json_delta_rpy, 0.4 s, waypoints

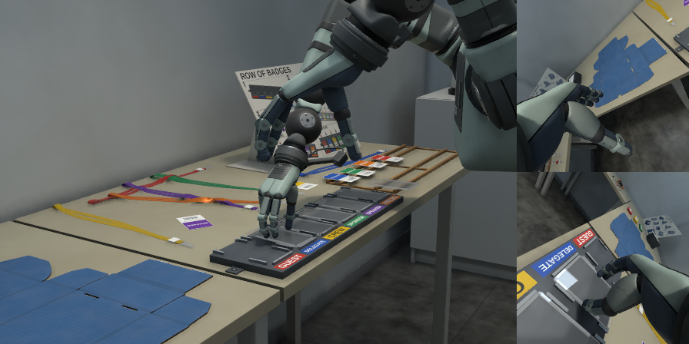R 437 47 35, 2 4 -100, 38 92 4, 46, tips 13 11 105, 19 66 105, 5 73 106, -9 36 47. L 327 458 270, 0 0 -100, -100 0 0, 81, tips 13 10 103, 18 -89 104, 3 -90 105, -11 -90 102. Base. Camera 231 1182 427, 20 -95 -24, -98 -21 -2

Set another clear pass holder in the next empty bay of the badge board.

{"right": {"position": {"x": -0.4, "y": 2.0, "z": -2.0}, "rotation": {"roll": -2.1, "pitch": 0.9, "yaw": -0.1}, "grip": 0.37, "thumb": {"thumb_x": 0.1, "thumb_y": 8.2, "thumb_z": -0.9}, "index": {"index_x": 0.0, "index_y": 0.2, "index_z": 0.0}, "middle": {"middle_x": -0.1, "middle_y": -10.0, "middle_z": -1.3}, "ring": {"ring_x": 0.0, "ring_y": -0.3, "ring_z": 0.1}}, "left": {"position": {"x": 0.3, "y": -0.4, "z": -0.1}, "rotation": {"roll": 0.1, "pitch": -0.1, "yaw": 0.0}}, "base": {"forward": 0.2, "left": 0.7, "turn_left": 0.0}}
